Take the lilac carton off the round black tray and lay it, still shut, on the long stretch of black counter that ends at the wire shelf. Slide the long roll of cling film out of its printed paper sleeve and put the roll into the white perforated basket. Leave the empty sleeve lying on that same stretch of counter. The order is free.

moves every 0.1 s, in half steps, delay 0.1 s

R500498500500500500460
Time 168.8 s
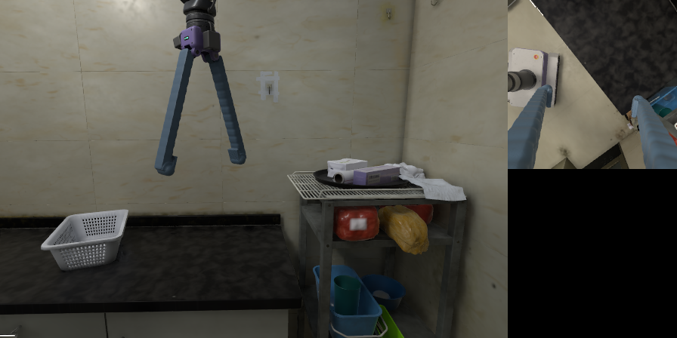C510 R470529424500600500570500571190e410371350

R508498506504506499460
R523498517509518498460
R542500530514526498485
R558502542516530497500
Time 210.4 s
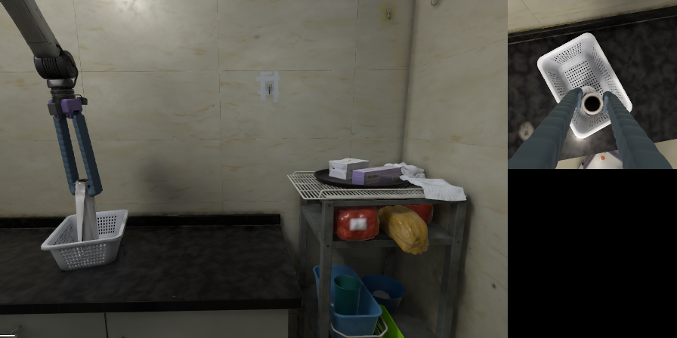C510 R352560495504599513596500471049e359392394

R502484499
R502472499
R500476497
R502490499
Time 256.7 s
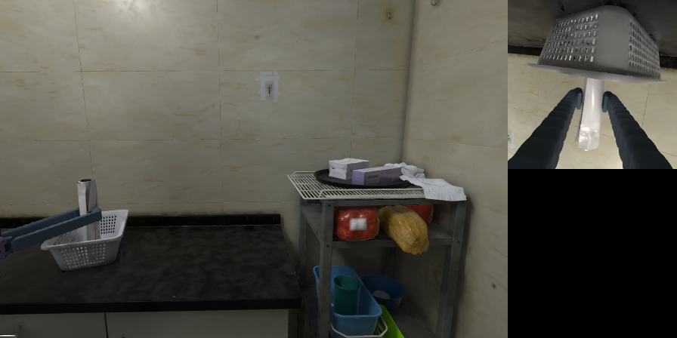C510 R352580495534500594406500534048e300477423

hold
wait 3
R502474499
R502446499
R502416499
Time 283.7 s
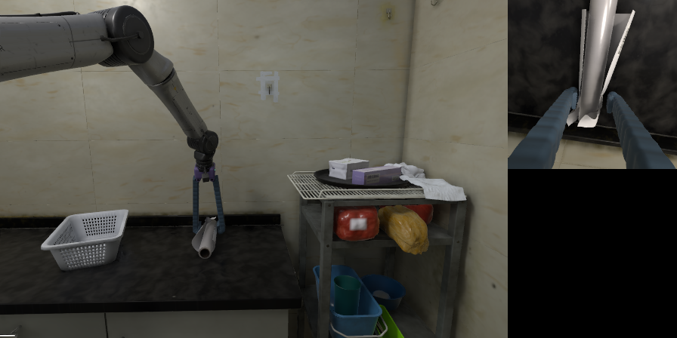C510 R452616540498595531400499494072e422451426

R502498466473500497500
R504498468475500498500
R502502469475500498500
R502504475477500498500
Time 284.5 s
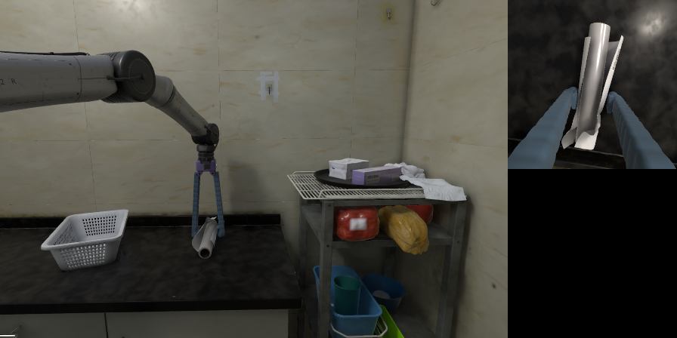C510 R453617529500600500400500495072e419472433

hold
hold
R500474497500500500496
R501450489
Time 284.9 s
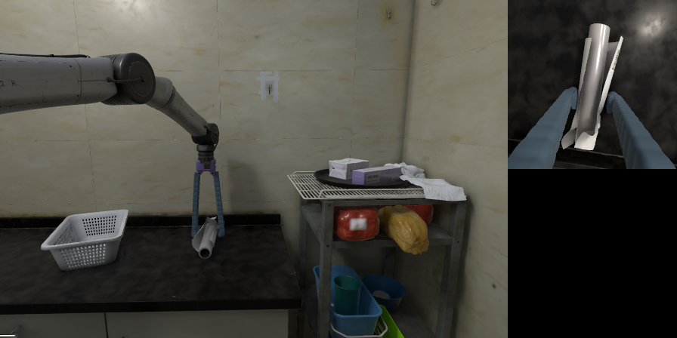C510 R453617529500600500400500495071e419474434

R502430469
R503426452503500500500
R505446432
R507474417500502500500
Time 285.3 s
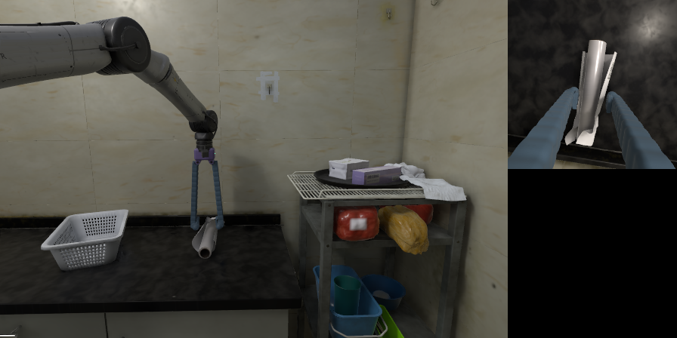C510 R453603521500600502400500494068e418456429

R508496408498502501500
R507498401500502503500
R506498397501502502500
R506510410
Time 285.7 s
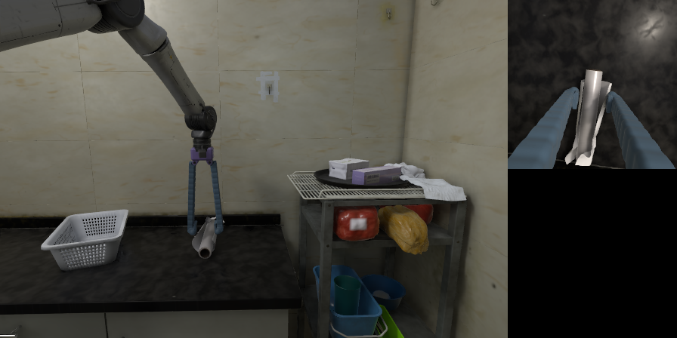C510 R455602501500600504400500496068e420434418

R503522431
R502528456
R502524475
R501512489
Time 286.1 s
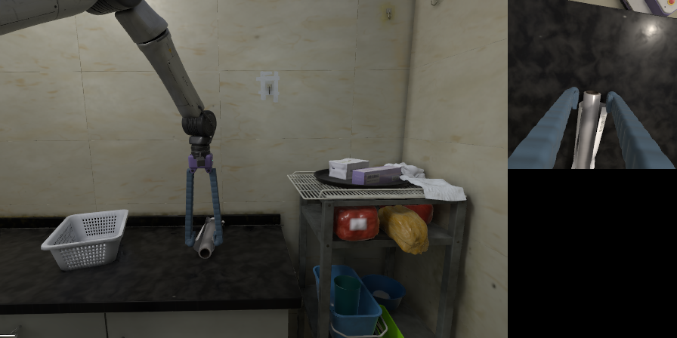C510 R456607488500600504400500496068e423426412

hold
hold
hold
R499498498
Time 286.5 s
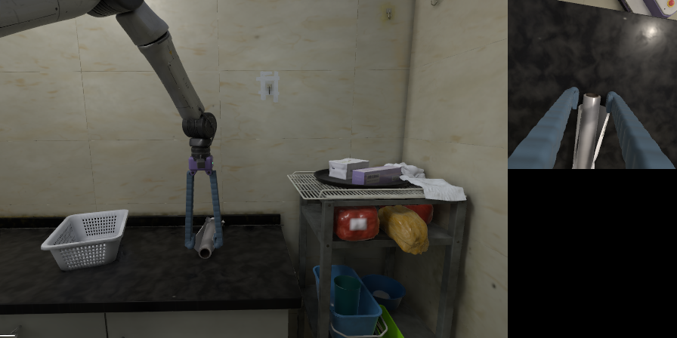C510 R456608487500600504400500496068e423427413

R499498498500500500494
R500506500
R501522504
R501532507
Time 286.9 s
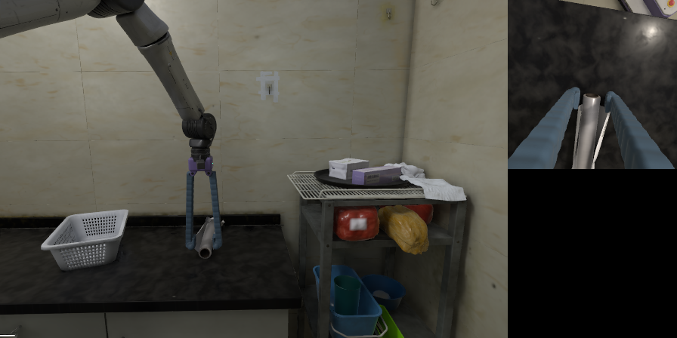C510 R456610487500600503400500496062e423429414

R499534508
R499526508
R501522507
R501512504
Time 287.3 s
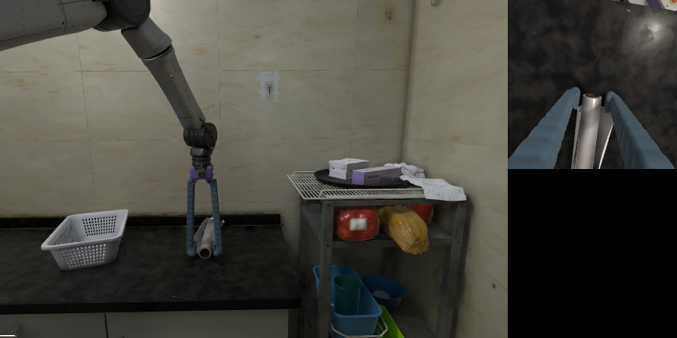C510 R456616489499600503400500496062e424434416

hold
R500498500
hold
R500498500500500500482
hold
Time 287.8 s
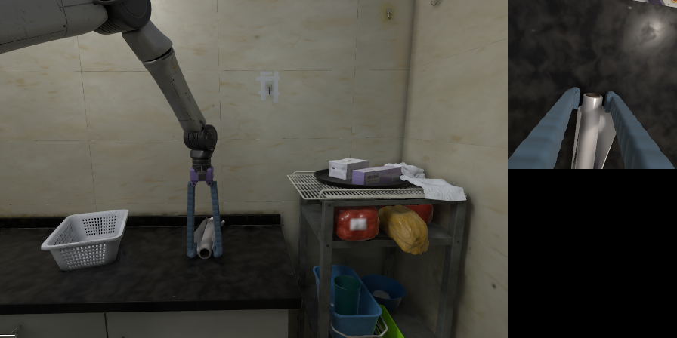C510 R456618490500600503400500496062e424435417

hold
R502498499500500500497
hold
hold
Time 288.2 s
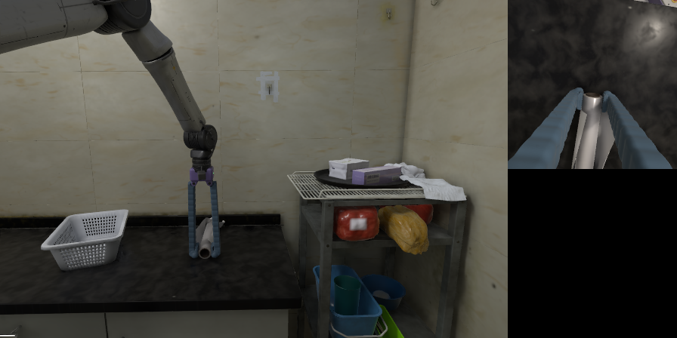C510 R456618490500600503400500496045e424435417

R500498500500500500496
R499498498500500500508
hold
hold
hold
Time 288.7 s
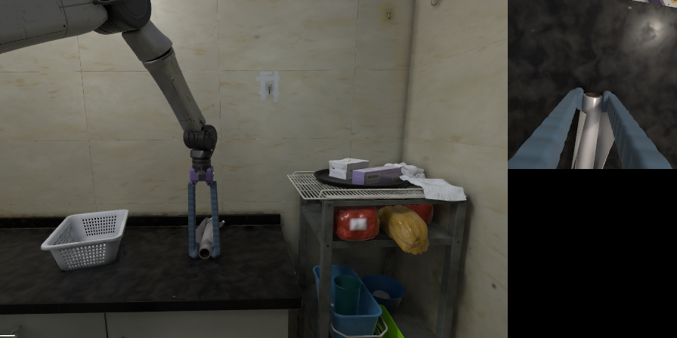C510 R456618490500600503400500496045e424435417

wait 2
R502496496497500500500
R502494493492500499500
R501492486490500498500
R501492480490500498500
R502494466
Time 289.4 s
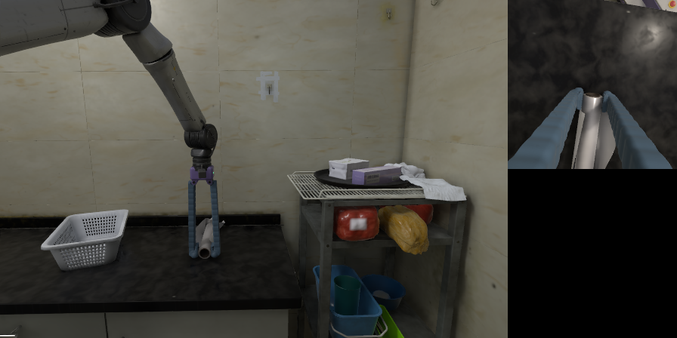C510 R456617488500600499400500496045e423436418

R502496453
R502496445
R502494448
R501496459
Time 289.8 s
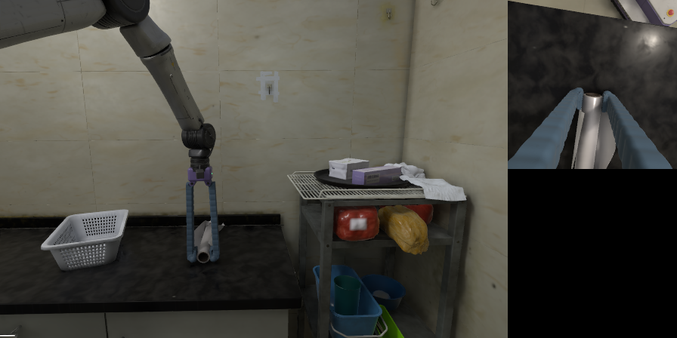C510 R456617479501600497400501496045e424432415

R502496469
R501496483
R500498494
hold
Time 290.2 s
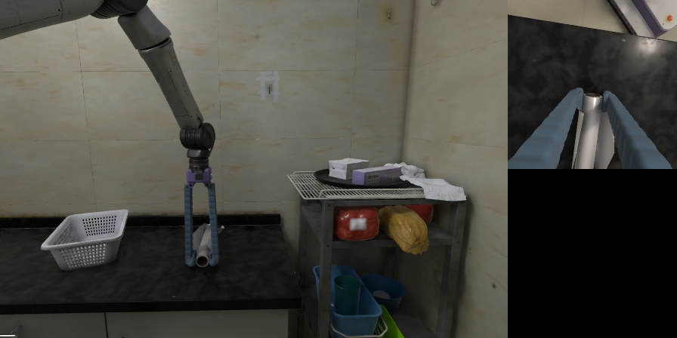C510 R457616472500600497400500496045e425428413

hold
hold
hold
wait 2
R502502499503500500500
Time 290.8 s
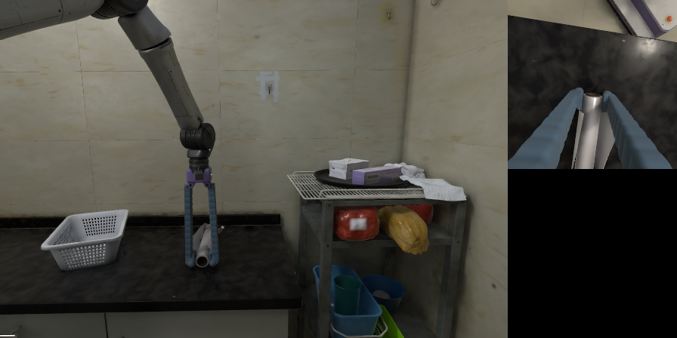C510 R457616472500600497400500496045e425428413

R500506500506500500500
R502504499506500500500
hold
R500498500
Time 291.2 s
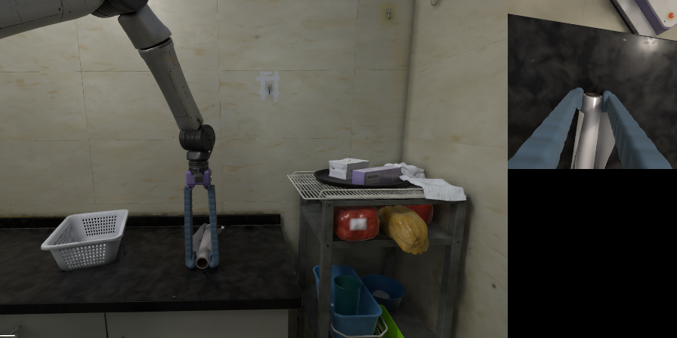C510 R457618472500600500400500496045e426428412

hold
hold
R500498500501500502513
hold
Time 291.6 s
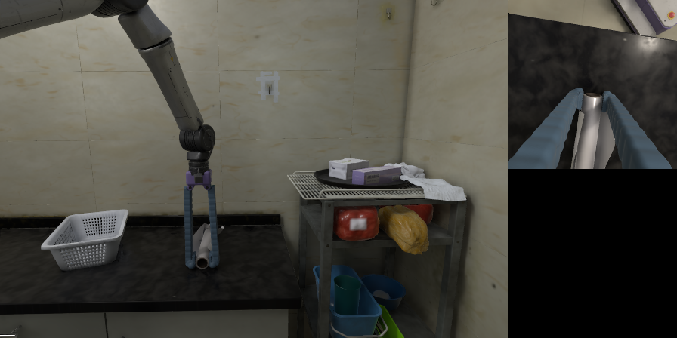C510 R457618472500600500400500496045e426428412

hold
hold
R499492498
R500472497
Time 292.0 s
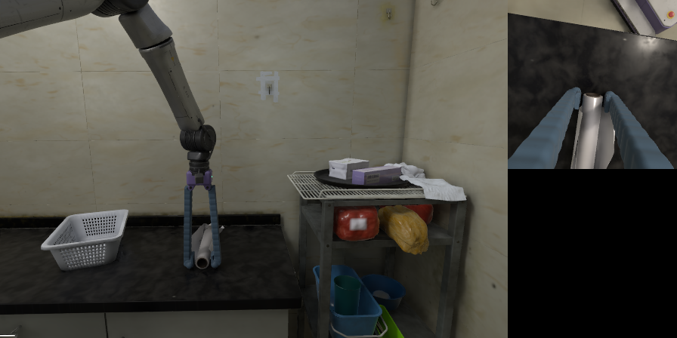C510 R457618472500600500400500496058e426428412

R500446500
R501420513
R499414535
R499442578
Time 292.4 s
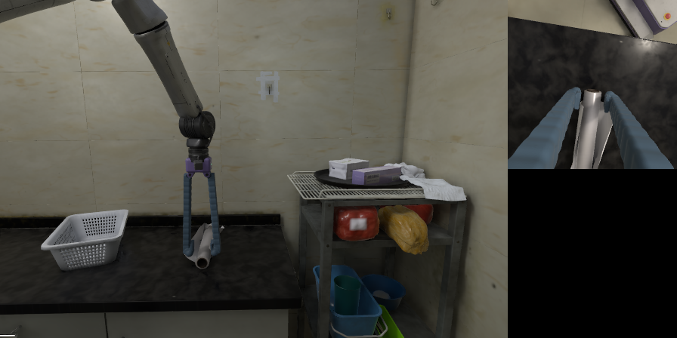C510 R457605474500600501400500496058e424421408

R496478612
R496500623
R495500616
R496498596
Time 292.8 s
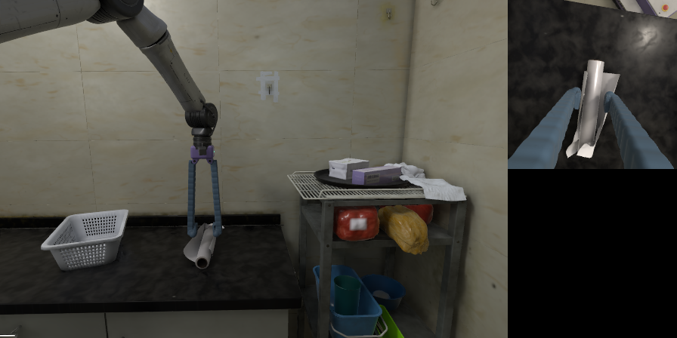C510 R456600497499600499400499496058e421430415

R497502579
R498500555504500499500
R499500535
R500498516
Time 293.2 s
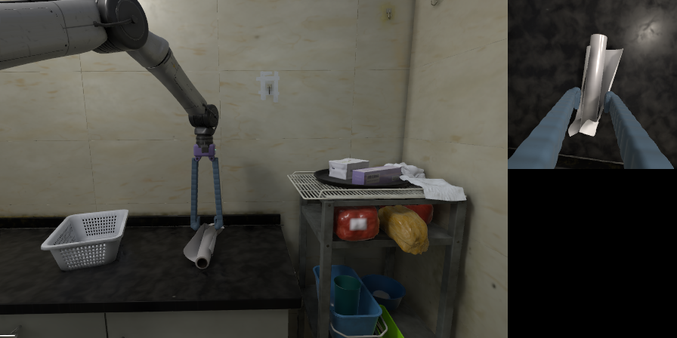C510 R455600512500600499400500496058e419444424

hold
R500496500
hold
R500498500500498500470
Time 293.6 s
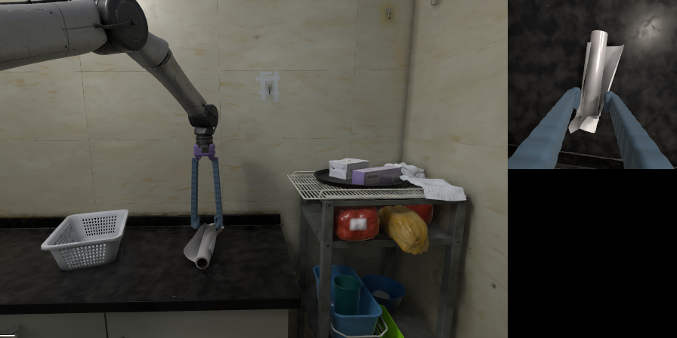C510 R455600513500600500400500496058e419445424

R502496499500494500500
R502494499500486500500
R502492499500474500500
R500494500500464500500
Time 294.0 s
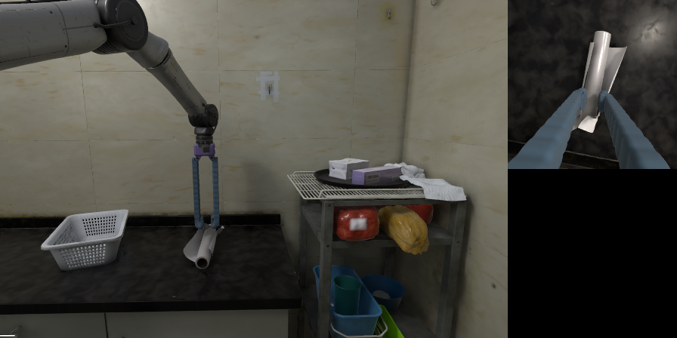C510 R455599513500600500401500485028e419444424

R499494498500454500500
R500494497500444500500
R502494496501434502500
R502496496501428502500
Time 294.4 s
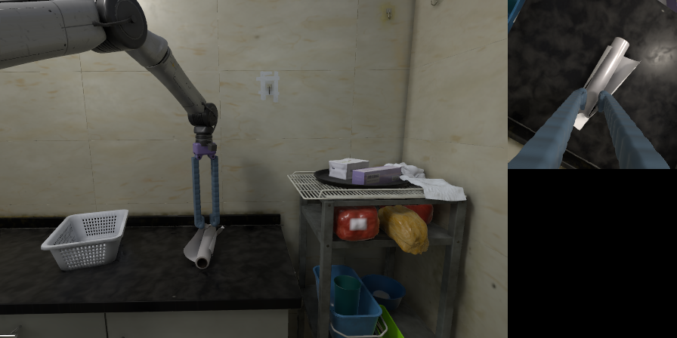C510 R455599513500600500412500452028e419444424

R499496496500422500500
R499496496500418500500
R500498497500418500500
R502496496500420500500
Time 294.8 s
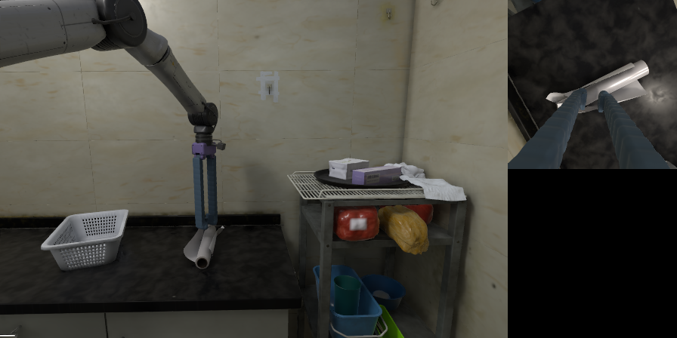C510 R455598512500600500454500411028e419443423

R500496497500420500500
R500498497500418500500
R502500496500418500500
R500498497500418500500
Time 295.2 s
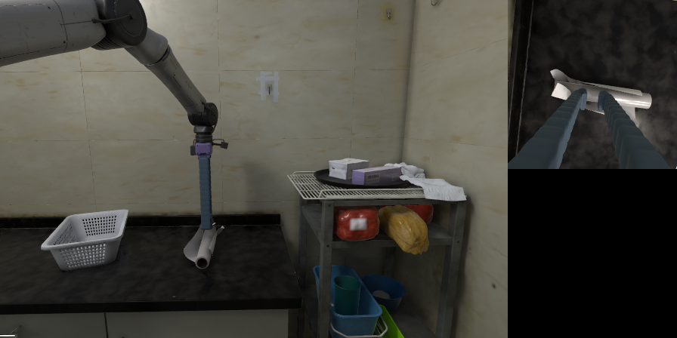C510 R455599512500600500514500401028e419442423

R499498496500418500500
R499500496500418500500
R500500497500418500500
R502500496500422500500
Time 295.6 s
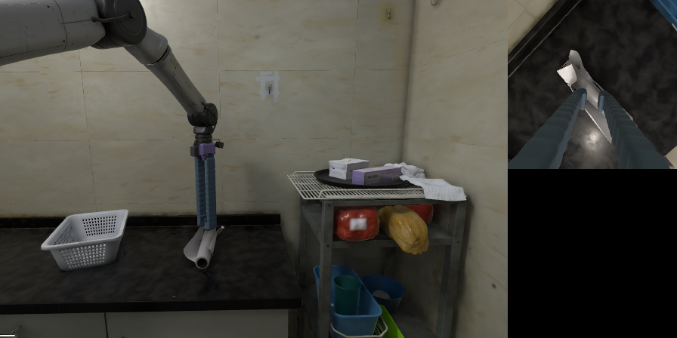C510 R455599511500600500569500427028e419442423

R500502494500426500500
R499502496500432500500
R500504497500438500500
R502506499500448500500
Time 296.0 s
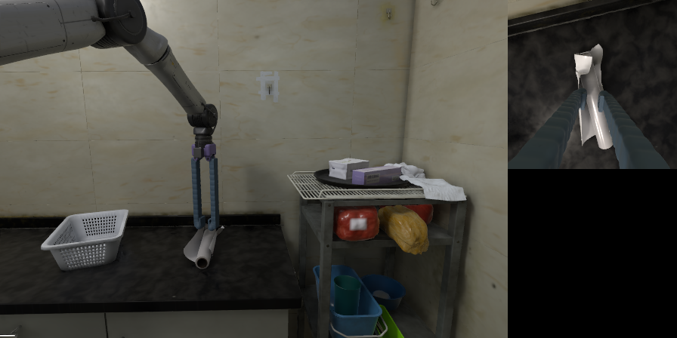C510 R455600510500600500596500473028e419442423

R502506499500460500500
R499508498500472500500
R499508498500482500500
R502506499
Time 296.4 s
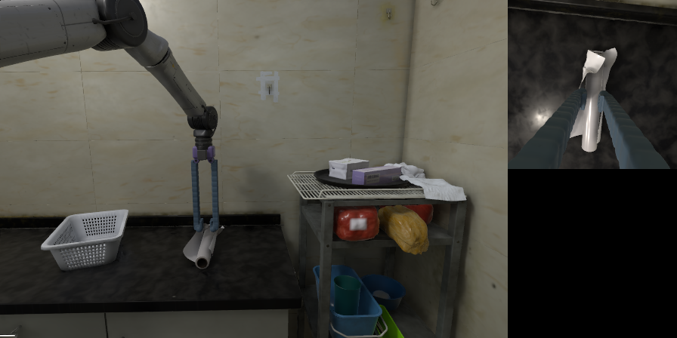C510 R455602510500600500600500500028e419443423

R502500499
hold
hold
R498494515499498508532
R495490534500498518500
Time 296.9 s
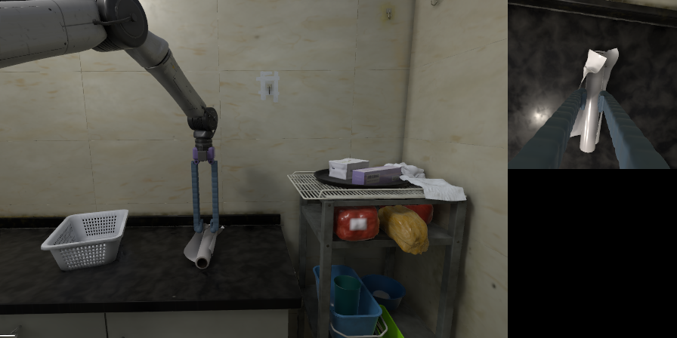C510 R455603510500600500600500502028e419443423

R497490542501500523500
R494488542500500524500
R493490538500500521500
R495496531502500517500
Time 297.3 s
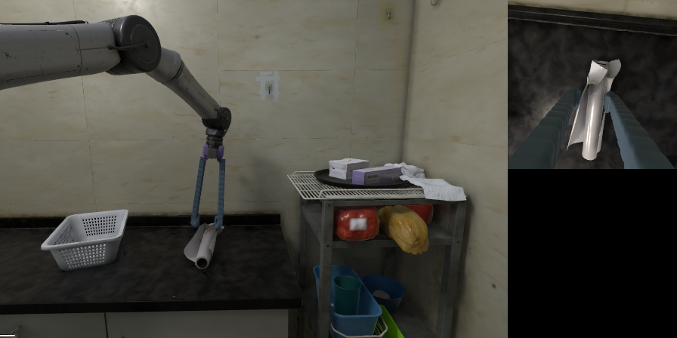C510 R453600518486599499599514503060e427459427

R497492527503500516500
R498494523502500514500
R500508518501500513500
R498510507
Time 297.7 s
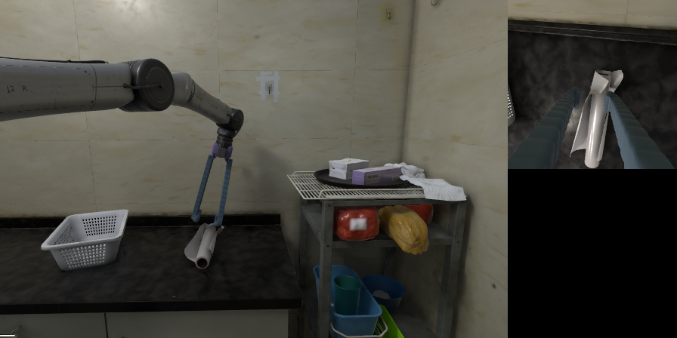C510 R453600525475597499597525503060e432482429

R500508500501500504500
R500500497501500504500
hold
hold
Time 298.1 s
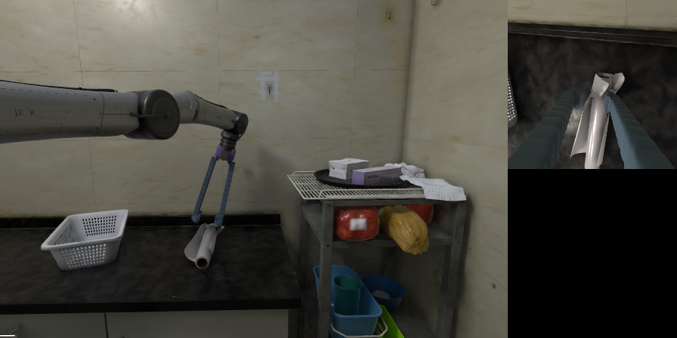C510 R452601526471596499596529504060e434496430

hold
hold
R504498507504500502500
R504498510508502503500
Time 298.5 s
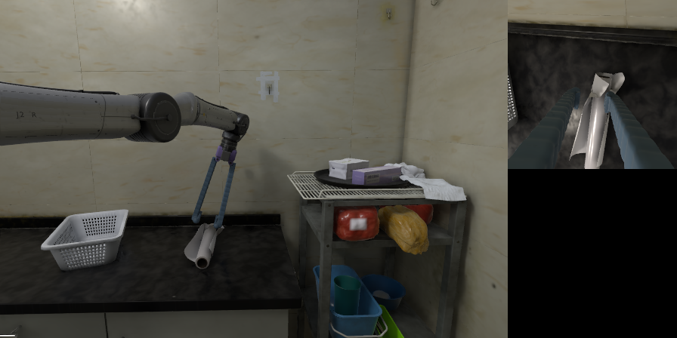C510 R452602525471596499596529503060e435497430

R503500503510504502500
R500498500513506502500
R501502504517506504500
R504506507520506504500
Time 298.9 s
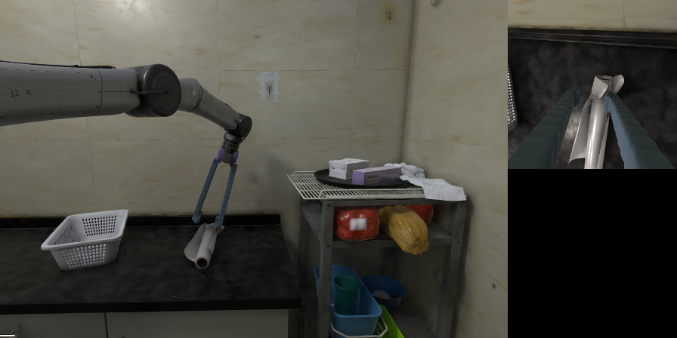C510 R452603527468594508595532503060e437474425

R504508507518506503500
R503514503513504502500
R504524502
R506526500
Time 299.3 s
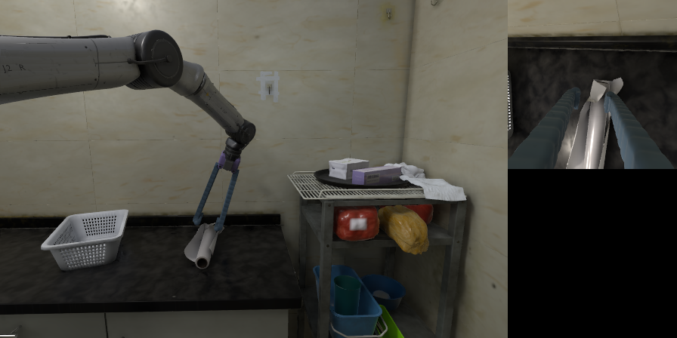C510 R453605528466592519594534504060e440465422

R503522500
R503516500
R504514499
R502510499
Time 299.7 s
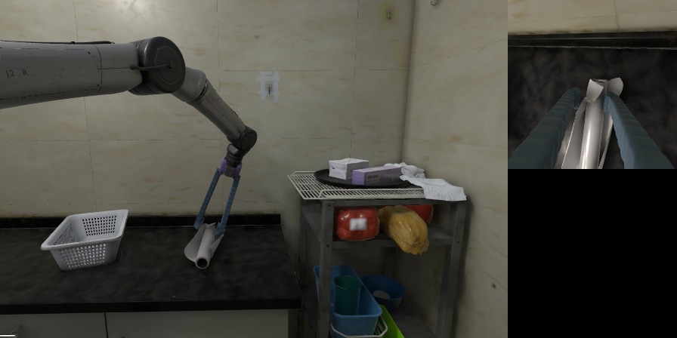C510 R454610528466592519594534504060e440469423

hold
R500498500
hold
hold
